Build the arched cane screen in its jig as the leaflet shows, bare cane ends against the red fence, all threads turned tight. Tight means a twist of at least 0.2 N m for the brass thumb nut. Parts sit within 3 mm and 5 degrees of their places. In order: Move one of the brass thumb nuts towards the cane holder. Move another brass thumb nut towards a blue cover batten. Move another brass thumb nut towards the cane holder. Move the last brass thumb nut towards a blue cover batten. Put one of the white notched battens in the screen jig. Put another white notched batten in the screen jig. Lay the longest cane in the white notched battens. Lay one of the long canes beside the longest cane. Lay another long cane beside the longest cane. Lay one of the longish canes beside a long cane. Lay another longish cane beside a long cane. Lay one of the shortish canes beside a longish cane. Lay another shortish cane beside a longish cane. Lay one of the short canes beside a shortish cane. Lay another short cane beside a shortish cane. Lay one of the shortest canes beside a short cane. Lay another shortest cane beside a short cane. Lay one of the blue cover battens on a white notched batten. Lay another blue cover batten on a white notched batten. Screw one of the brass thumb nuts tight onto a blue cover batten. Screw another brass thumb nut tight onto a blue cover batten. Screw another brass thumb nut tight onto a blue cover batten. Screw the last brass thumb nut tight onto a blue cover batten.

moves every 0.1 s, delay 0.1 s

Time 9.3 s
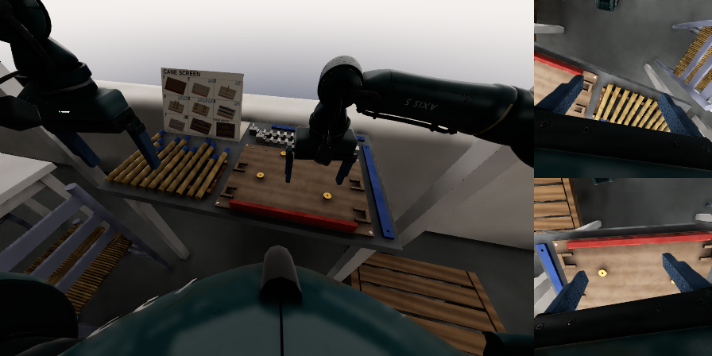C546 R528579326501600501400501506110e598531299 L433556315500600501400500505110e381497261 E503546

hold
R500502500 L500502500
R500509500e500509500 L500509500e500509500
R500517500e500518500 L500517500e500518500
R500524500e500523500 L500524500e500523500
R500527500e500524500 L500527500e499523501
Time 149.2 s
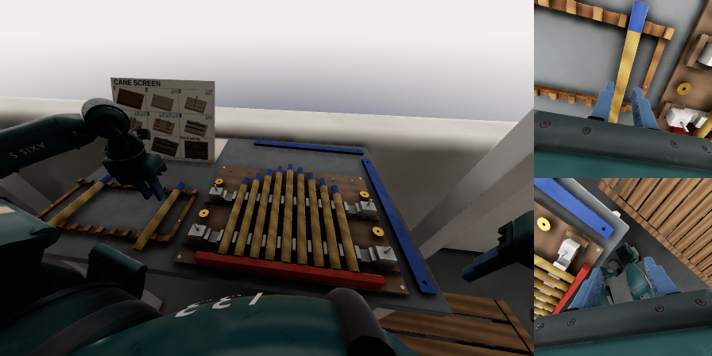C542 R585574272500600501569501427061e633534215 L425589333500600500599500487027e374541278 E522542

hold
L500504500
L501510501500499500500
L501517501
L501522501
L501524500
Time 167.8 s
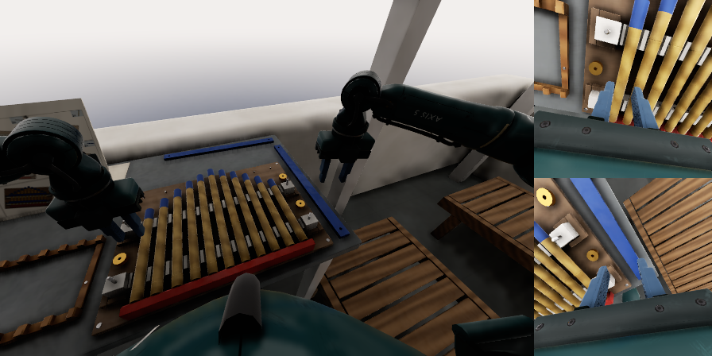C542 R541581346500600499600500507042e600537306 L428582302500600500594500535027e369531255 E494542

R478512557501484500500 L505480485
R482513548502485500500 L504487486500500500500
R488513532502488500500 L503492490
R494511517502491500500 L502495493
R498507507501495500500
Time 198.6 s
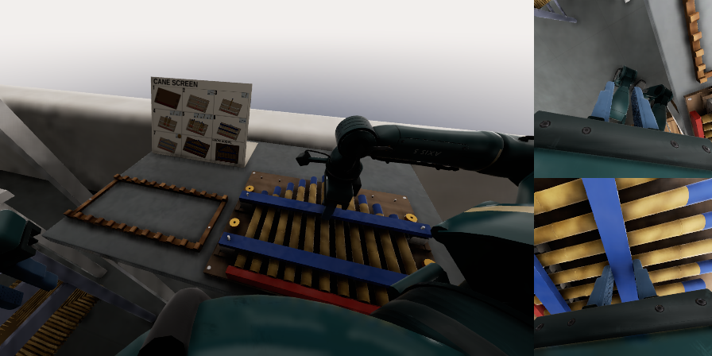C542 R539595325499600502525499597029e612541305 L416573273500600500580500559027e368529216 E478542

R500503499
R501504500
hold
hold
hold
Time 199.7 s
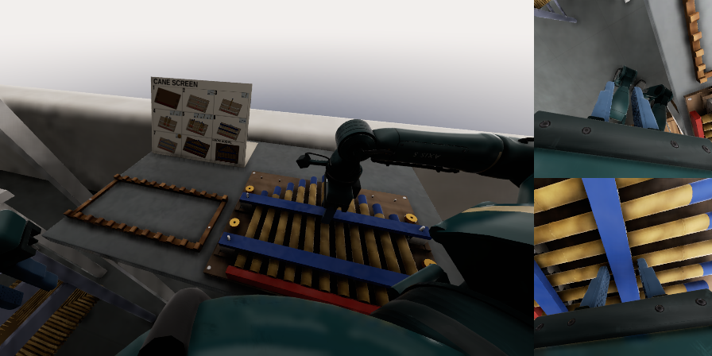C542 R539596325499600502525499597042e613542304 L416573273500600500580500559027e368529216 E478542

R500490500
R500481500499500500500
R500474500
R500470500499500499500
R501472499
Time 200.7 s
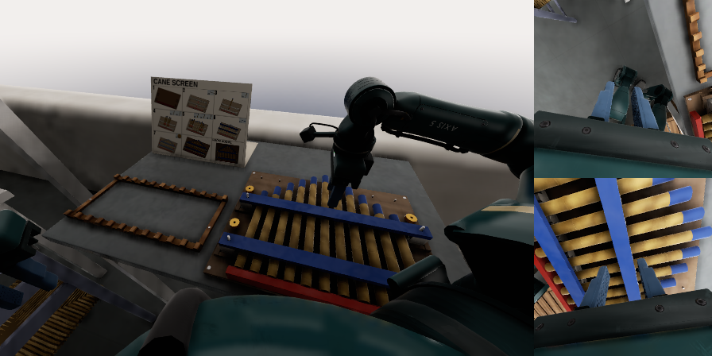C542 R539579324499600500525500597042e611538306 L416573273500600500580500559027e368529216 E478542

R500500500
B499500496
B498500487
B496500474
B493500460
B490500448
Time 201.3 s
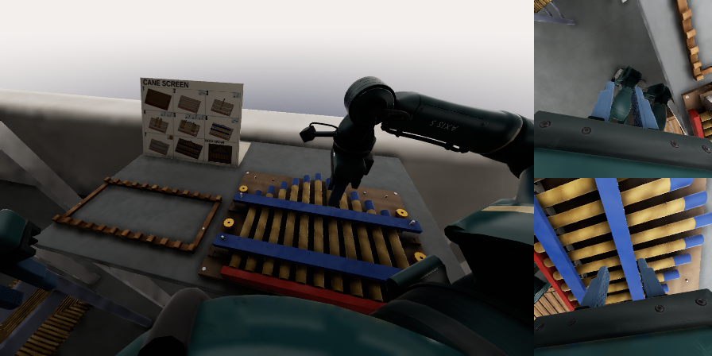C542 R539579324499600500525500597042e611538306 L416573273500600500580500559027e368529216 E478542

B489501438
B488501431
B487501426
B486501424
B486501423
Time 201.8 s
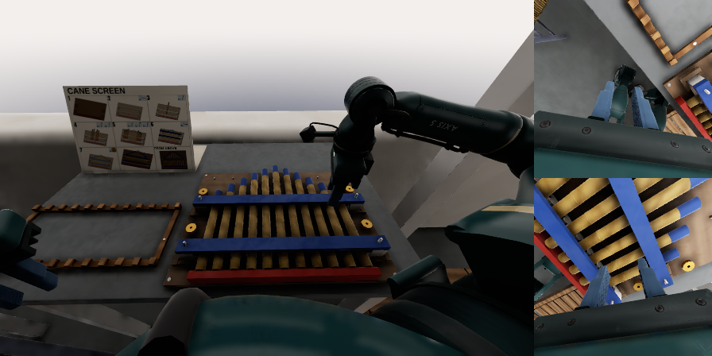C542 R539579324499600500525500597042e611538306 L416573273500600500580500559027e368529216 E478542

B487501425
B488501430
B489500437
B491500447
B493500458
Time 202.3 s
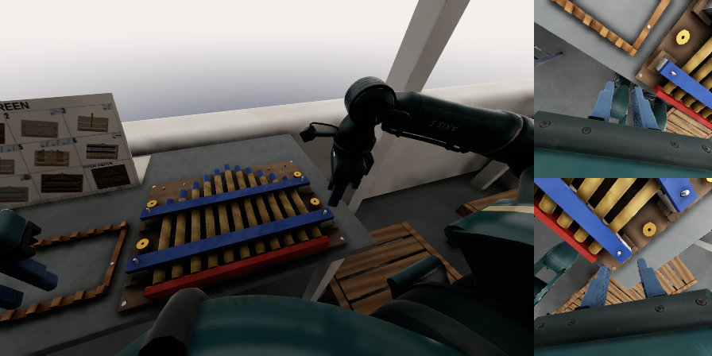C542 R539579324499600500525500597042e611538306 L416573273500600500580500559027e368529216 E478542

B495500471
B497500484
hold
hold
hold
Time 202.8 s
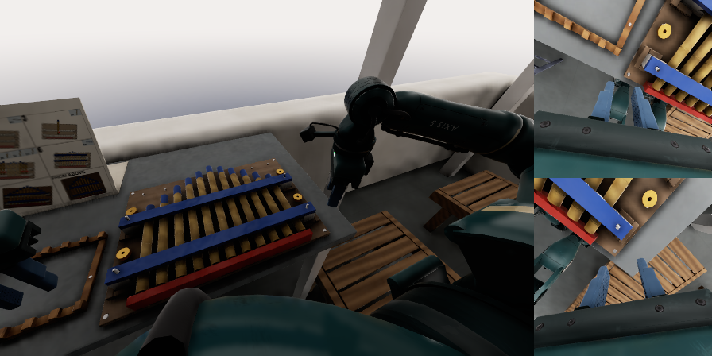C542 R539579324499600500525500597042e611538306 L416573273500600500580500559027e368529216 E478542

hold
hold
E508500
E530500
E555500
E569500
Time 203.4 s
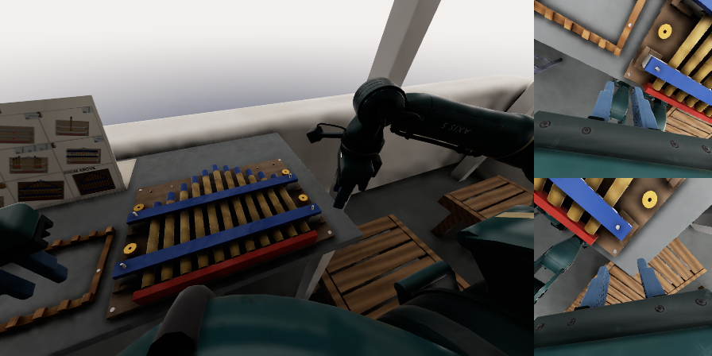C542 R548579320499600500534500594042e618538295 L420573281500600500586500551027e367529229 E484542

E560500
hold
hold
hold
hold
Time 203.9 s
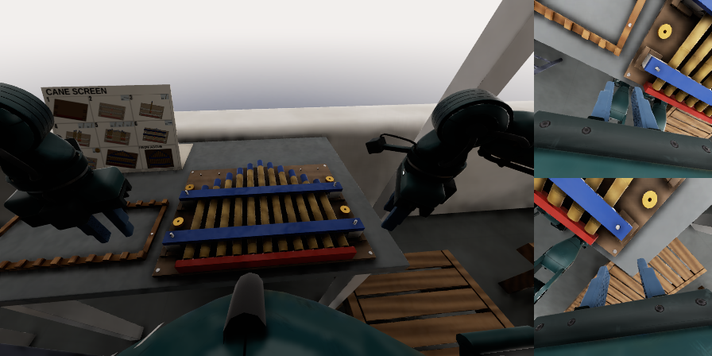C542 R565579308499600501553500585042e629538269 L432573296500600500595500532027e370529256 E496542

hold
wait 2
R500500501500490500496 L500501502500495500511
R499501503500478500500 L501502504500489500500
R498502507501465500500 L502504507500483500500
R497503510501455500500 L503505511500478500500
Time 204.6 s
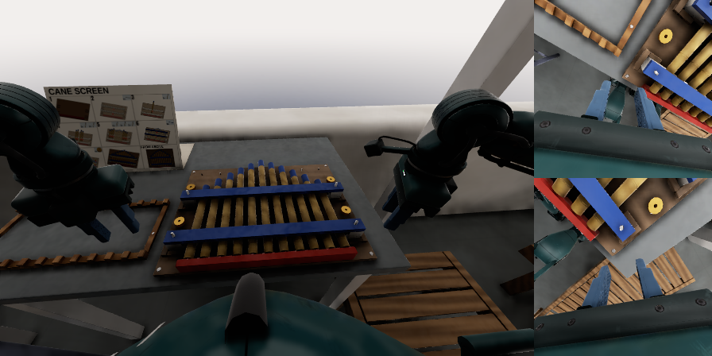C542 R565580310499600501526500597038e628539270 L433574298500600500589500546038e370530258 E496542

R495504513501450500500 L505507515500476500500
R494506517500449500500 L506509519500476500500
R493507521501450500500e492501517 L507511523500476501500
R492507523501450500500 L507513526500475501500
R492507524501449500500 L508513527501475500500
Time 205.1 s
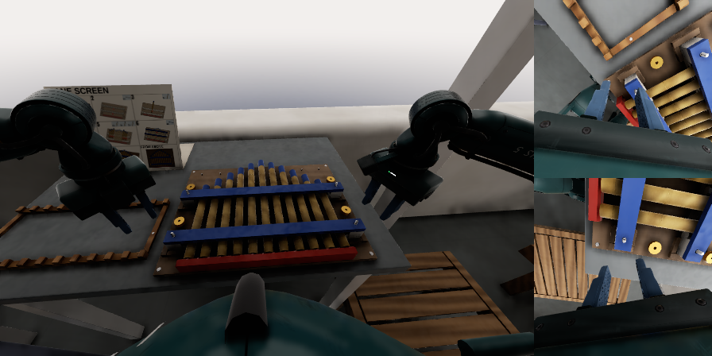C542 R562582319500600500440499580038e624540278 L436579308500600499560501580038e374529267 E496542

R492508524500449500500 L508513527501475500500e511497519
R493507522501449500500 L507512525500476500500
R494506519501450500500 L506510521500476500500
R495505514501450500500 L505508516501476500500
R496504511501451500500e495499507 L504506513501476500500
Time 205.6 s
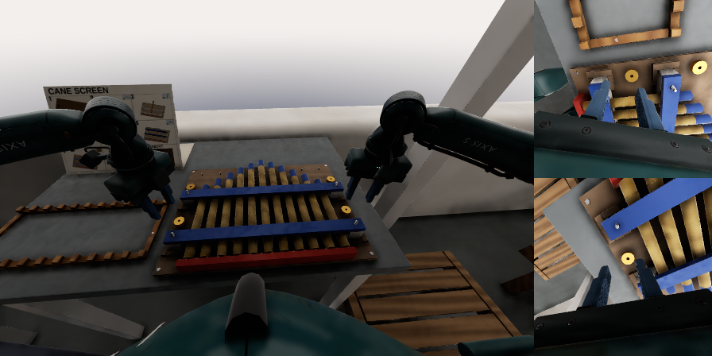C542 R558586330500600500400500500038e619543287 L439585320500600500519500598038e379529275 E496542

R498502508501459500500 L503504509500480500500
R499501505501470500500 L502502505500486500500
R499501502500484500500 L500501502500493500500
hold
L500500500
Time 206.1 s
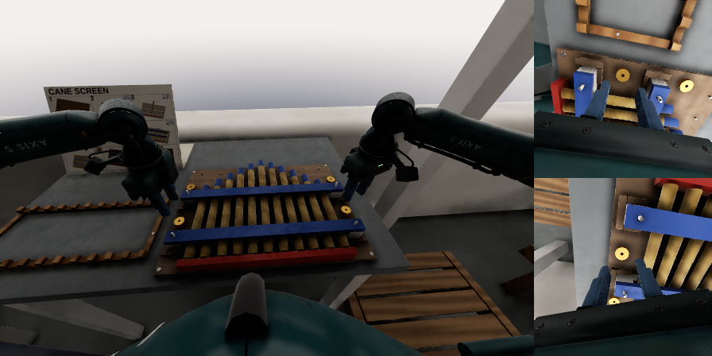C542 R557587332500600500410500456038e618542288 L440586323500600500497500600038e381530277 E496542

hold
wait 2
R500504500 L500505500
R501511501 L500511500
R501521501500500501500 L500521500
R501529501 L500528500501500500500
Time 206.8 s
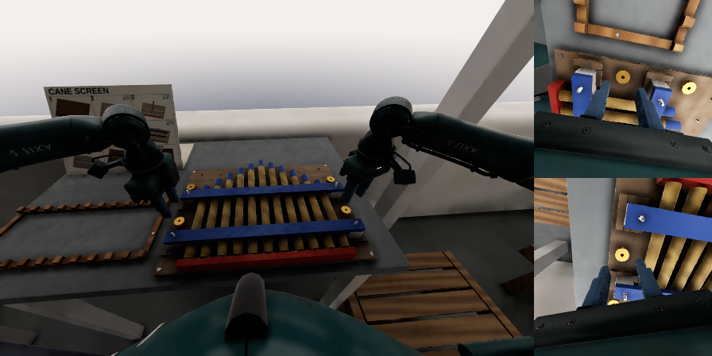C542 R558592332500600500410500456038e618544288 L440591323500600500498500600038e381531278 E496542

R501530501 L500530499
R500526501 L500526500
R500520500 L500520500
R500514500 L500514500
R500507500 L501507500
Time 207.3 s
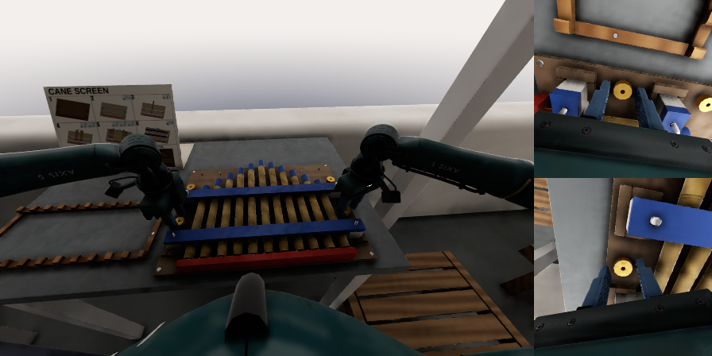C542 R558604332500600500410500456038e618548287 L440603323500600500498500600038e381537278 E496542

hold
L500500500
R500500500500500500462 L500500500500500500462
hold
hold
hold
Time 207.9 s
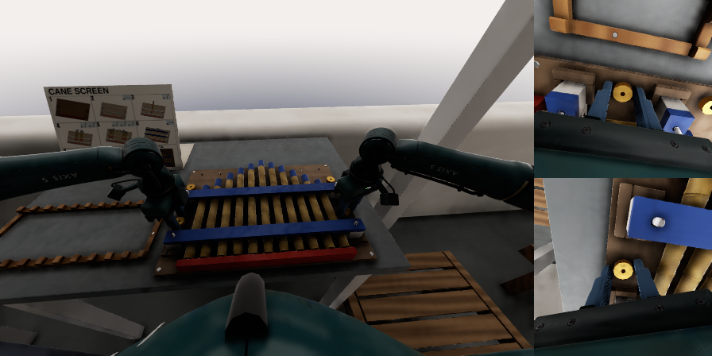C542 R558605332500600500410500456026e618549287 L440604323500600500498500600027e381537278 E496542

hold
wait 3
R500494500 L500494500
R500488500 L500486500
R500477500 L500473500
R500467498 L501464498e498483496
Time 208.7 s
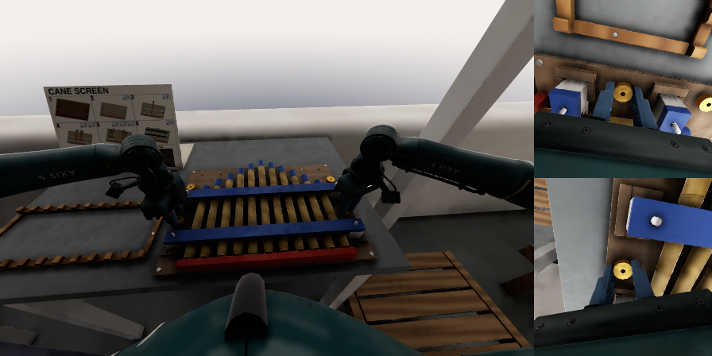C542 R558601332500600500410500456025e618547287 L440600323500600500498500600026e380535278 E496542

R498462491 L505461489
R495464483 L511466479
R492478474500500499500 L516481470
R491493469 L518494466
R492501474 L514501472
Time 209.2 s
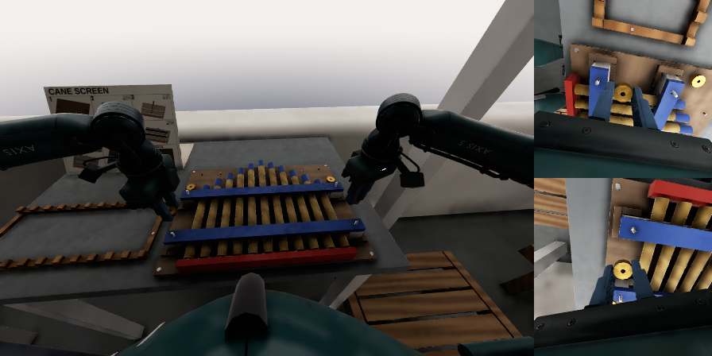C542 R555586324500600501410500456025e620543286 L446585313500600501498499600026e380529276 E496542

R495502484e501497498 L509502483499500500500
R498501493 L504502493
hold
L501500500
hold
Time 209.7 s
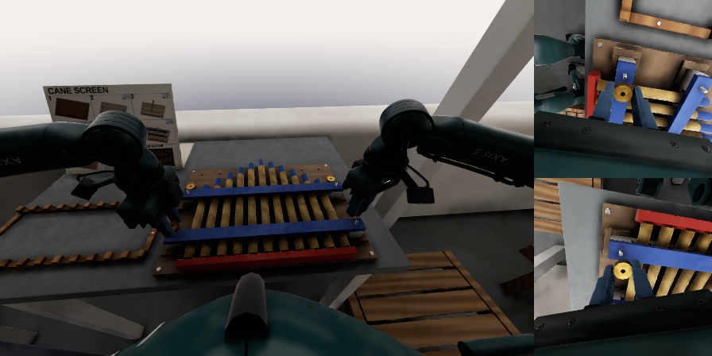C542 R553586318500600500410500456025e620541285 L449585307500600500498500600026e380529277 E496542

hold
hold
R500500498 L498501500
R501501496 L496501500
R502502495 L495502500
R503502495 L495502501
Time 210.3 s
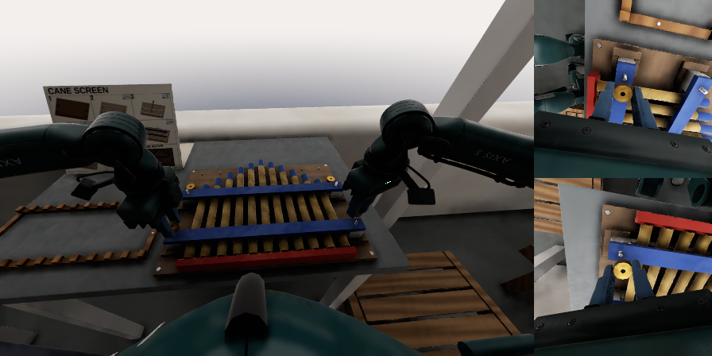C542 R554586317500600500410500456025e621542284 L448585307500600500498500600026e379529276 E496542

R503502495 L495502500
R502502495499500500500 L495502500
R501503497 L496503500
R501504499 L498504500
R501505500 L500505500
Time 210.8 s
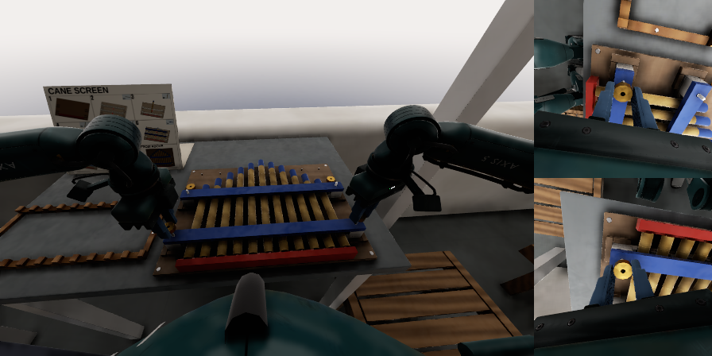C542 R555587315500600500410500456025e622542282 L446587307500600500498500600026e378530274 E496542

R500505500 L500505500
R500505500 L500505500
R500504500 L500505500e500498500
R500504500 L500505500
R500504500 L500504500
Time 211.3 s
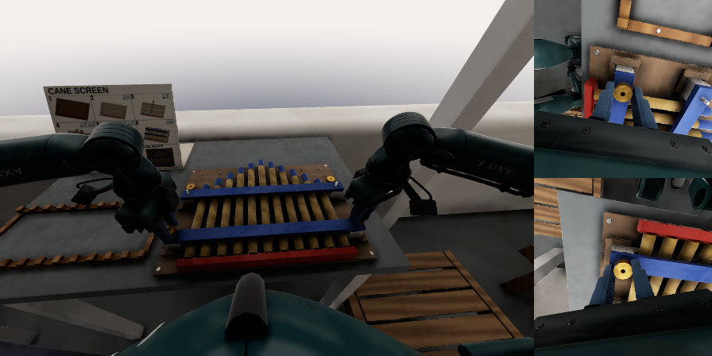C542 R555590315500600500410500456025e622543282 L446590307500600500498500600026e378530274 E496542

R500503500
L500501500
hold
hold
R500500500500524500500 L500500500500524500500
R500500500500548500500 L500500500500549500500
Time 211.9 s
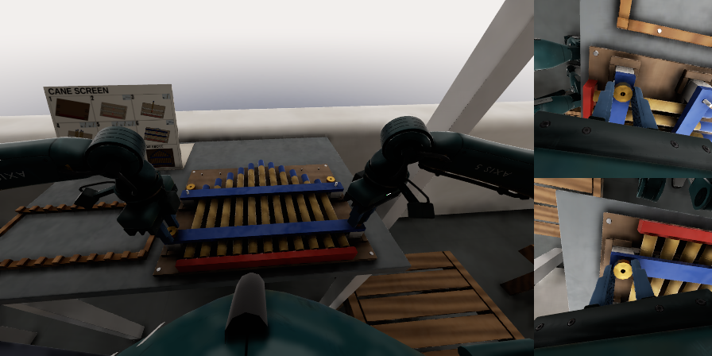C542 R555591315500600500409500459025e622543282 L446591307500600500501500600026e378531274 E496542

R500500500499558499500 L500500500500560500500
R500500500499558500500 L500500500500561500500e500499500
R500500500499559500500 L500500500500561500500
R500500500500559500500 L500500500500561500500
R500500500500559499500e499498501 L500500500499561500500
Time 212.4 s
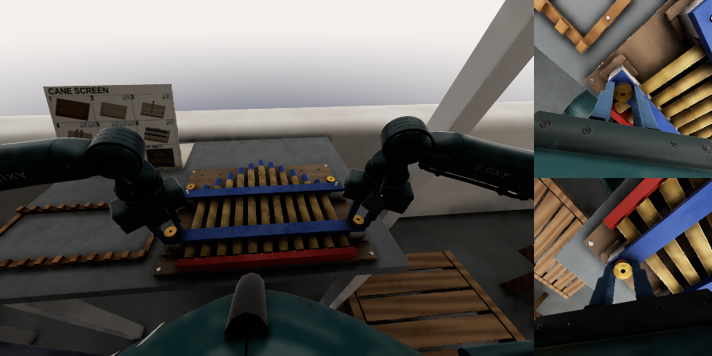C542 R555591315500600500419500559025e622544282 L446591307500600501589500546026e378532274 E496542

R500500500499559499500 L500500500499561500500
R500500500499559500500 L500500500500561500500e501500501
R500500500500559500500 L500500500500561500500
R500501500500559499500 L500500500500561500500
R500500500499559499500 L499500500500561500500e499500499
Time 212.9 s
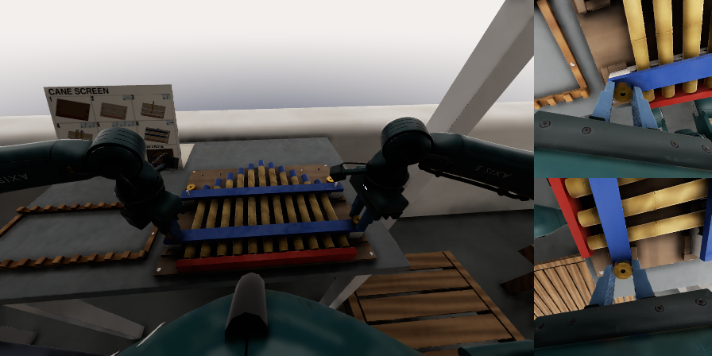C542 R555592315500600500513500599025e622544282 L446591307500600500580500441026e378533275 E496542

R500500500499559500500 L499500500500561500500
R500501500499559500500e500497500 L499500500500561501500
R500501500499559500500 L499500500500561500500
R500500500499559500500 L499500500500561500500
R500500500499559500500 L499500500500561500500e499499499
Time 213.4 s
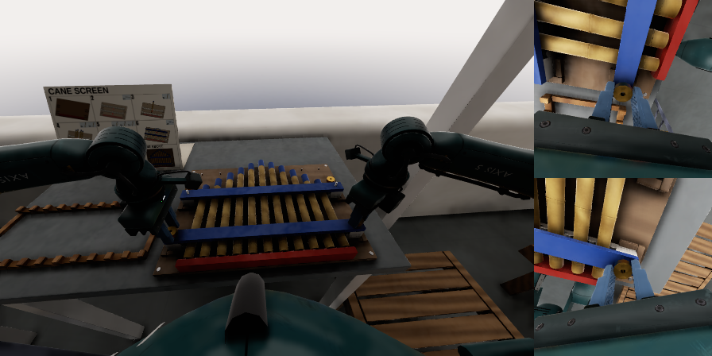C542 R555591315500600500593500536025e622543282 L446591307500600500483500402026e378534275 E496542

R500501500499559500500 L499500500500562500500
R500501500499559500500 L499500500500561500500
R500501500499559500500 L500500500500561500500
R500501500499559500500 L500500500500561500500e500498500
R500501500499559499500 L500500501500561500500
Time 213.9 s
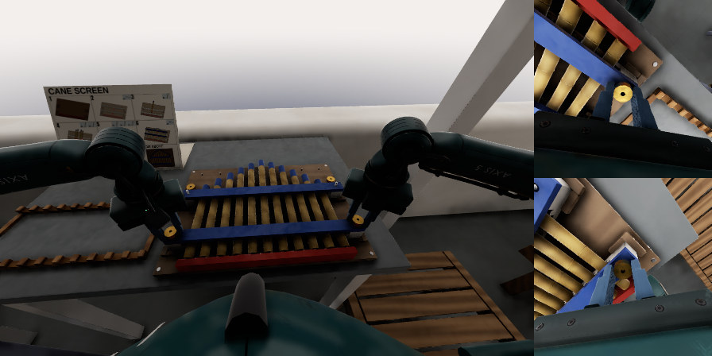C542 R555591315500600500576500435025e622544282 L446591307500600500404500472026e378534274 E496542

R500501500499559499500 L500500501500561500500
R500501500499555500500 L500500501500557500500
R500501500499535500500 L500500500500537500500
R500501500499513500500 L500500500500514501500
hold
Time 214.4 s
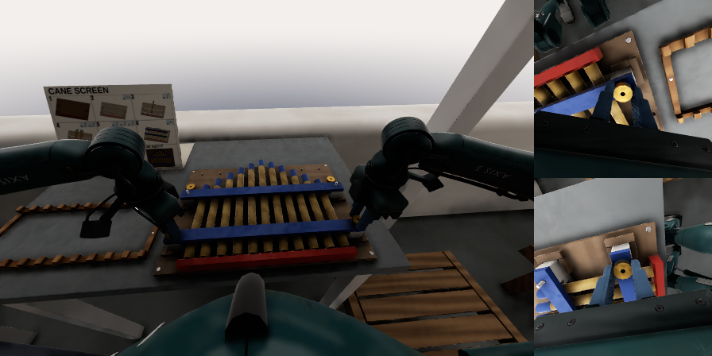C542 R555591315500600500502500400025e622544282 L446591307500600500417500556026e378535274 E496542

hold
R500501500500476500510e499496501 L500501500500476500510
R500501500500451500509 L500501500500452500508
R500500500500440501500 L500500500500440501500e501496501
R500500500500439501500 L500500500501440501500
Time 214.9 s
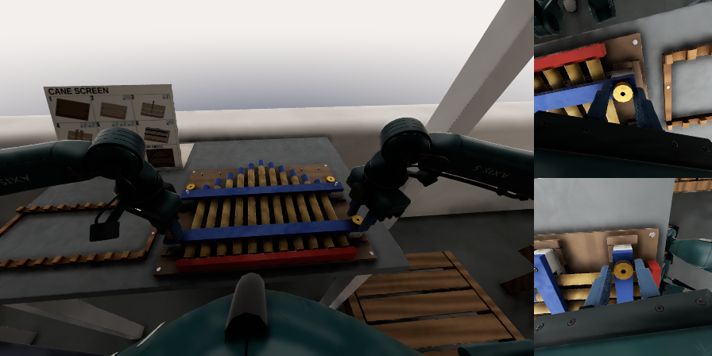C542 R555592315500600500545500411034e622544282 L446591307500600500401500515034e378534274 E496542

R500500500501439501500 L500500501501440501500
R500500500501439500500 L500500500500439500500
R500499500501439500500 L500500500500439500500e499498499
R500499500501439501500e501498499 L500500500500440500500
R500500500500439501500 L500500500500440500500
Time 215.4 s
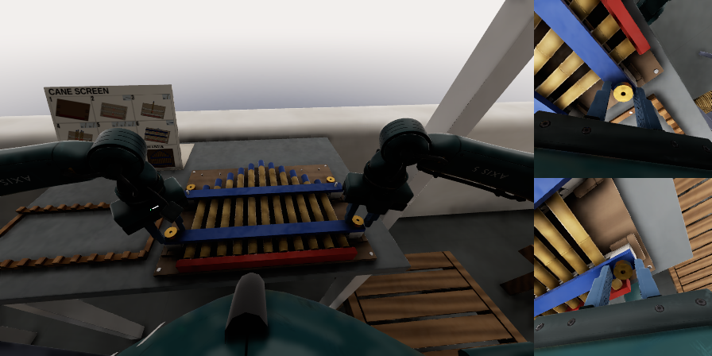C542 R555592315500600500600500501034e622544282 L446591307500600500442500419034e378534274 E496542

R500500500500439500500 L500500500500440500500
R500500500501439500500 L500500500500439501500e501497501
R500500500501439501500 L500500500500439501500
R500500500500439501500 L500500500501440500500
R500500500500439501500e500497500 L500500500501440500500e499499499
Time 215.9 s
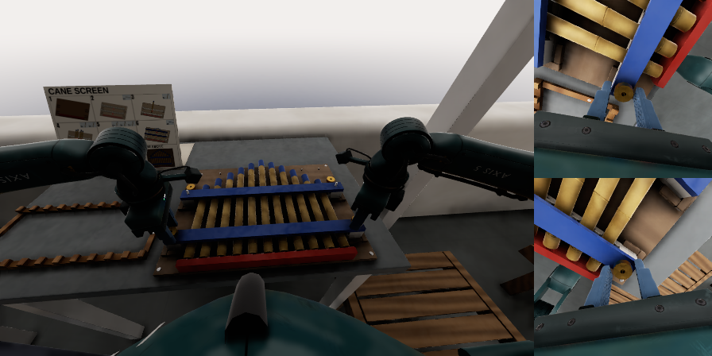C542 R555592315500600500544500590034e622544282 L446591307500600500546500411034e378533274 E496542

R500500500501439501500 L500500500500439500500
R500500500501439501500 L501500500500439500500
R500501500500439500500 L500500500500440500500e501497500
R500500500500439500500 L500500500500440501500
R500499500501439500500e499498501 L500500500500439501500
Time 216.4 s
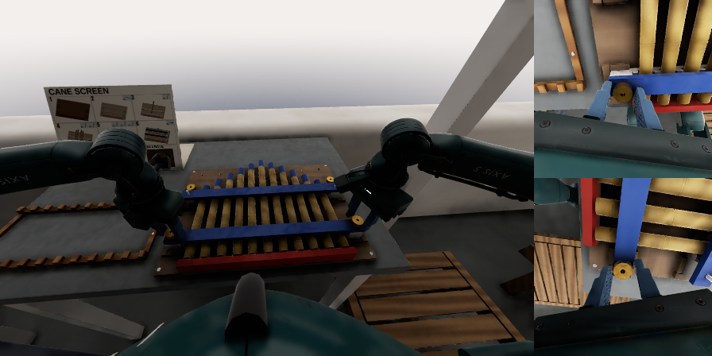C542 R555592315500600500439500579034e622544282 L446591307500600500600500501034e378532274 E496542

R500500500501439501500 L500500500500440500500
R500500501500439501500 L500500500500440500500
R500500500500439500500 L500500500500439500500e501496500
R500500500501439500500 L500500500500439501500
R500500500501447500466 L500499500500448501466
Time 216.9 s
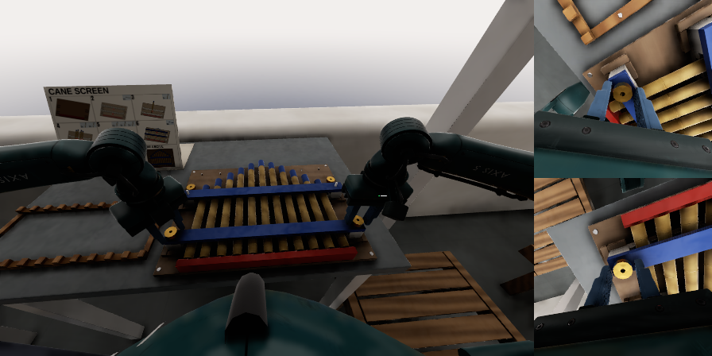C542 R555592315500600500402500480034e622544282 L446591307500600500544500590034e378531274 E496542

R500500500500487500500e499497501 L500500500500489500500
R500500500499532500500 L500500500500533499500
R500500500499555500500 L500500500500556499500
R500500500500559500500 L500500500500561500500e501499501
R500500500500559500500 L500501500500561500500
